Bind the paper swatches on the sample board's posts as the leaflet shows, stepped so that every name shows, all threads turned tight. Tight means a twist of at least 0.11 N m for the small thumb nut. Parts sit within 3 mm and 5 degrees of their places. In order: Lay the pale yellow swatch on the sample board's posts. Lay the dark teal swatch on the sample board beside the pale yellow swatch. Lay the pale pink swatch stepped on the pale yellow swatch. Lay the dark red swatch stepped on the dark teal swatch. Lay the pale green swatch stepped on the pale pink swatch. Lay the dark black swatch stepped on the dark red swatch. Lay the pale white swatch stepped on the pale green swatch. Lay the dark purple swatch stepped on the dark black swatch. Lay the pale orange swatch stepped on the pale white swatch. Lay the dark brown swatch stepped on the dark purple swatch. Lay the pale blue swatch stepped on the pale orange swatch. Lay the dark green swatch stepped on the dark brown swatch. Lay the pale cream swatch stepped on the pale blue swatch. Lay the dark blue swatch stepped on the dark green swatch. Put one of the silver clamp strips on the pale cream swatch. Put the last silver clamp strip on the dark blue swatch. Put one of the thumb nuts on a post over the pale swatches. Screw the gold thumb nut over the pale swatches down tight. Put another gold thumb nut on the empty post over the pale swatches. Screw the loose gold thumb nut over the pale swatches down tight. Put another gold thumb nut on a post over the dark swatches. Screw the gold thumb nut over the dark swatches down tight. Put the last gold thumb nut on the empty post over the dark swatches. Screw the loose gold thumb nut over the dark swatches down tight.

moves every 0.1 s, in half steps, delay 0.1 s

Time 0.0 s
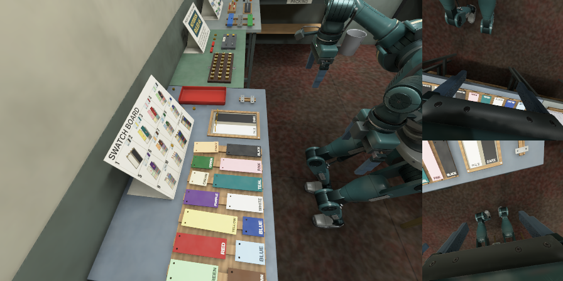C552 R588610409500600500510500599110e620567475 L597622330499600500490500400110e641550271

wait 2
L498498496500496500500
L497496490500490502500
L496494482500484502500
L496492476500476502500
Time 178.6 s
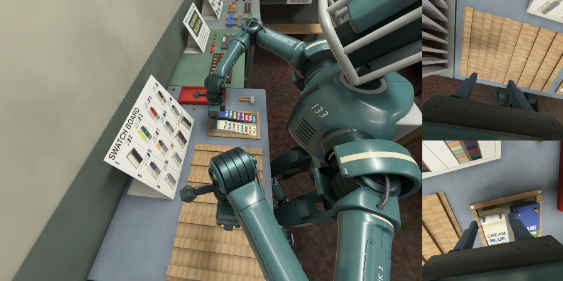C552 R499665409500600500512500599066e541590469 L506623289500600500512500599066e541594228

R555486558
R568502570
R571508574502500499500
R571508574
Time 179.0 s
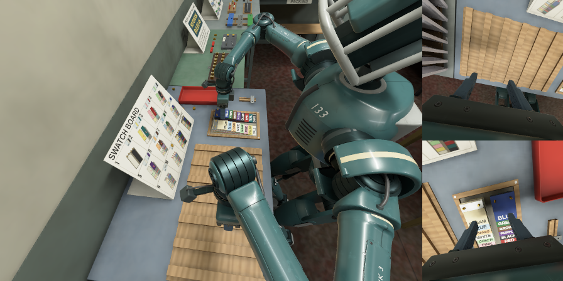C552 R512662422500600499511501599066e559592481 L506623289500600500512500599066e541594228

R573506573
R573506573
R571508574
R573508573
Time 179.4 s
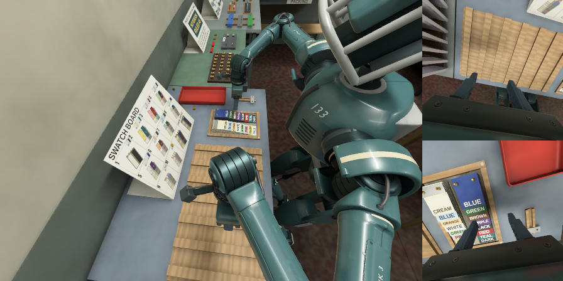C552 R527663437499600500511500599066e586597488 L506623289500600500512500599066e541594228

R573506573
R569508568501502497500
R560512560e600526477
R544518544
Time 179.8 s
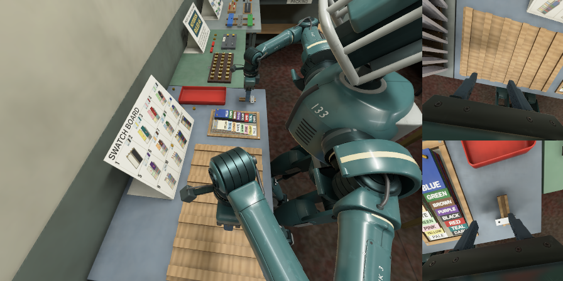C552 R544666454500600500512501599066e612603485 L506623289500600500512500599066e541594228

R520526521
R504526505
hold
R500502500
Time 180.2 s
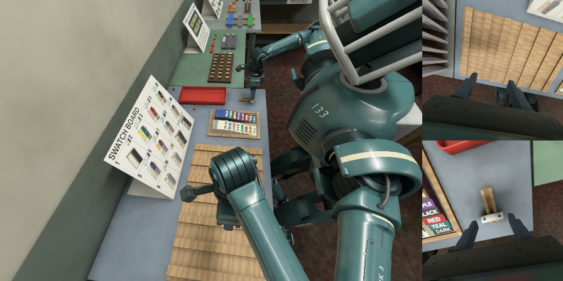C552 R547670456500600500512500599066e615604484 L506623289500600500512500599066e541594228

hold
hold
hold
R503512497
R507524496
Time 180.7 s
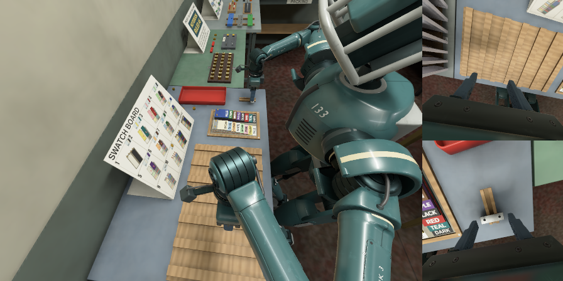C552 R547670456500600500512500599066e615604484 L506623289500600500512500599066e541594228

R505528496
R504526499
R502516499
R500504500
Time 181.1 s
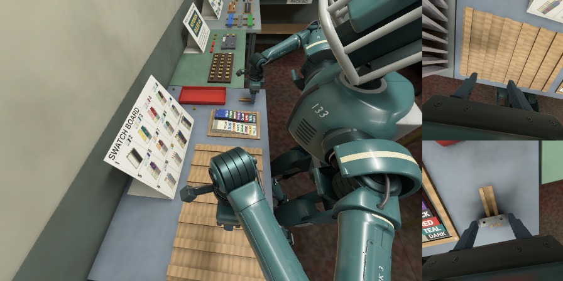C552 R548676456500600500512500599066e615603484 L506623289500600500512500599066e541594228

hold
R500498500500500500480
hold
R500500500
hold
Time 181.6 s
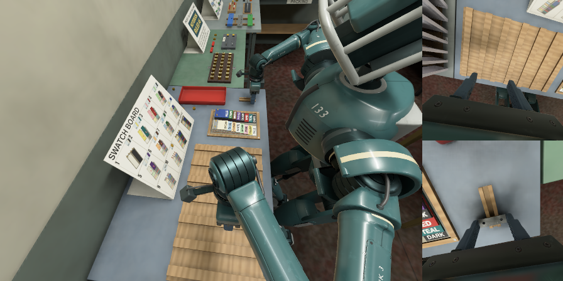C552 R548676456500600500512500599057e615603484 L506623289500600500512500599066e541594228

R500498500
R500484500
R497466499
R492446494e502508499
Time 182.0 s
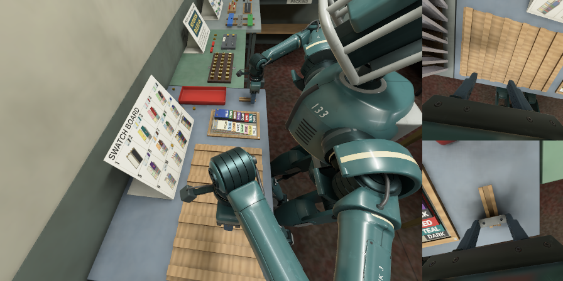C552 R548672456500600500512500599057e615603484 L506623289500600500512500599066e541594228

R479436488e485506507
R451456474
R423482458
R410498452500500500500
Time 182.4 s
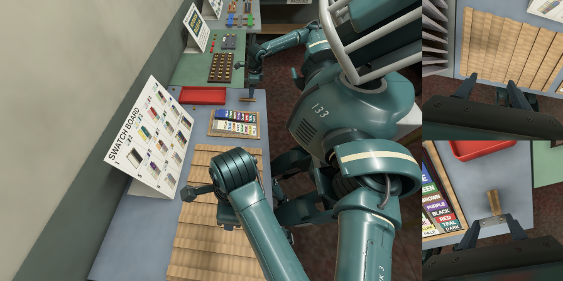C552 R540663452500600500512500599057e602601487 L507623289500600500512500599066e541594228

R412504449
R412506449499500503500
R410506450
R410506450e388476474
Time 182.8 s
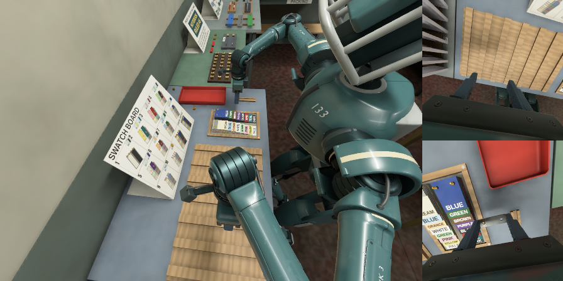C552 R518664440500600500512500599057e574595486 L506623289500600500512500599066e541594228

R412504451e399478468
R422502454e410486462
R432502461498498501500
R449502473
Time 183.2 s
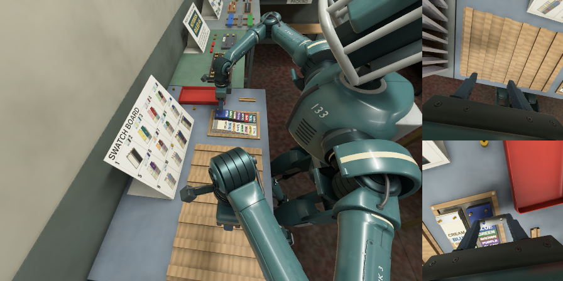C552 R502665431501600500512500599057e554591478 L506623289500600500512500599066e541594228

R467504482
R482502489501500502500
hold
hold
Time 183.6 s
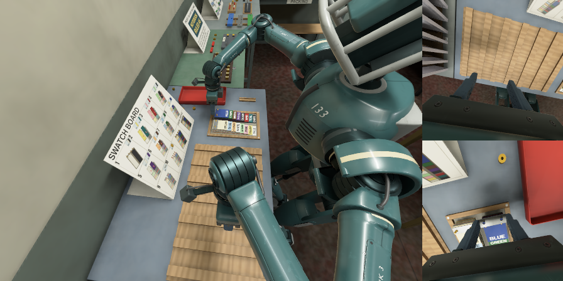C552 R496665428500600500512500599057e549592476 L506623289500600500512500599066e541594228

hold
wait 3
R502500499
R506502500
R510502499
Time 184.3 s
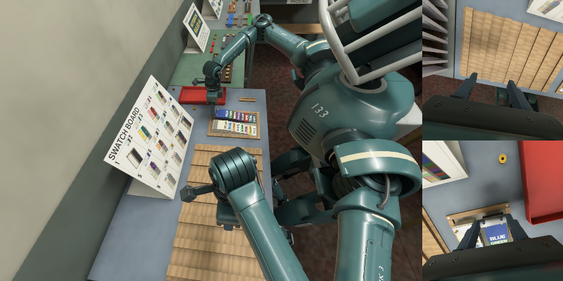C552 R496665428500600500511500599057e549592476 L506623289500600500512500599066e541594228

R510502499
R510502499
R509504497
R509504497
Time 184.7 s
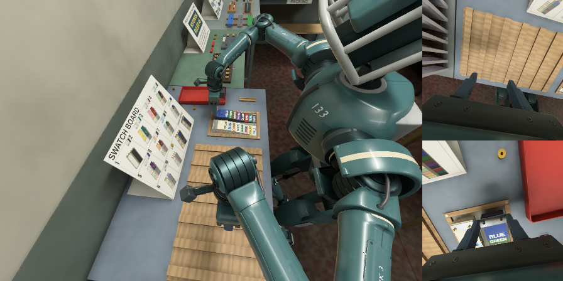C552 R499666427500600500512500599057e551592477 L506623289500600500512500599066e541594228

R510502499
R508504499
R504508501
R502510499
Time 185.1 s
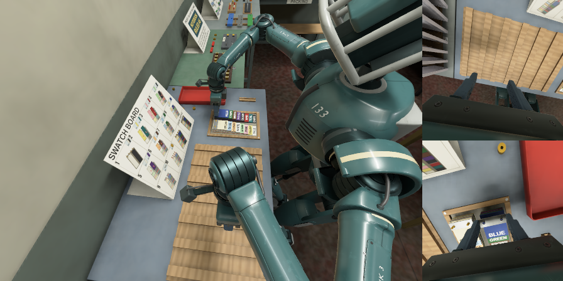C552 R500667427500600500511500599057e551592477 L506623289500600500512500599066e541594228

R502510499
R500510500
R500510500
R498508501
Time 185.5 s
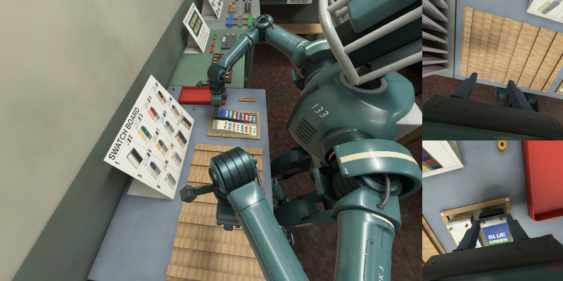C552 R500669427500600500511500599057e551593477 L506623289500600500512500599066e541594228

R496504499
R499500498
R504500499
hold
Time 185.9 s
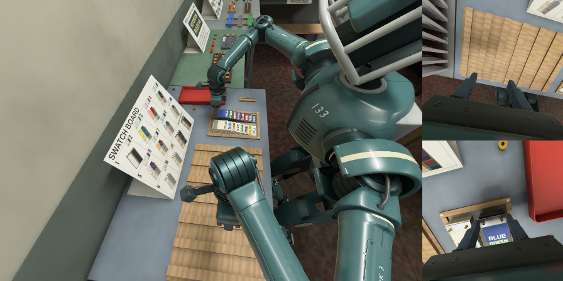C552 R500670427500600500512500599057e551594477 L506623289500600500512500599066e541594228

R501500497
R499502498
R499502504
hold
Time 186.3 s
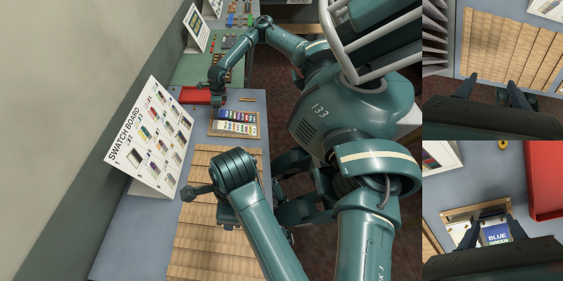C552 R500670427500600500511500599057e551594477 L506623289500600500512500599066e541594228

R501504502
R500504500
hold
hold
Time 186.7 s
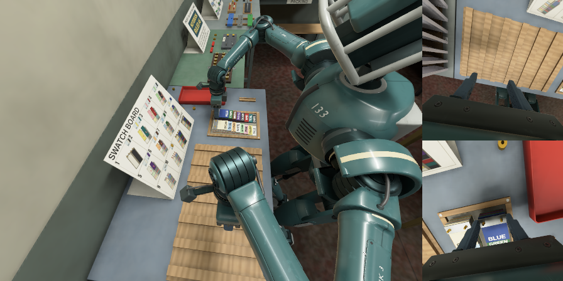C552 R500670427500600500512500599057e551594477 L506623289500600500512500599066e541594228

hold
R499500498500500500510
R499500498500500500509
R500500500
hold
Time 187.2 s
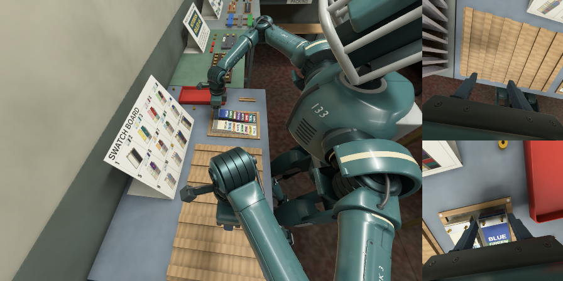C552 R500670427500600500512500599066e551594477 L506623289500600500512500599066e541594228

R500494500
R500480500
R494466506
R483454518
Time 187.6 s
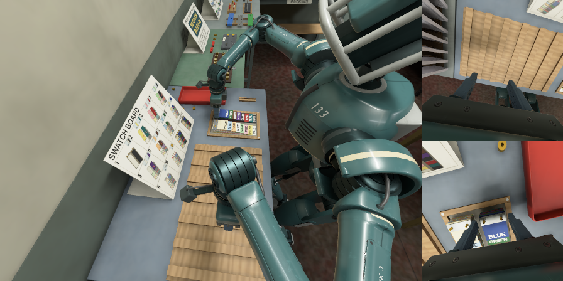C552 R500666427500600500511500599066e551593477 L506623289500600500512500599066e541594228

R475462525499522496460e502480499
R476482523497560491460e492490494
R469498527493588485461e484500490
R454504540489600485500e484502490
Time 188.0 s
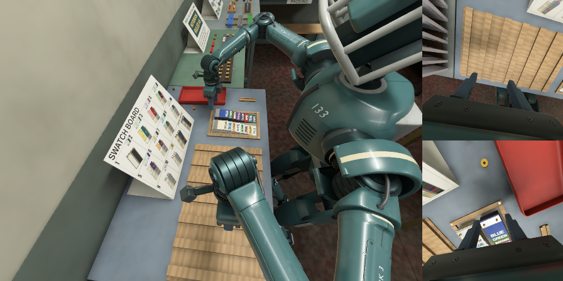C552 R492662434507600494558500582040e550590476 L506623289500600500512500599066e541594228

R443506550487606485500
R439504552484608489500
R437504552481608494500
R433504554482606497500
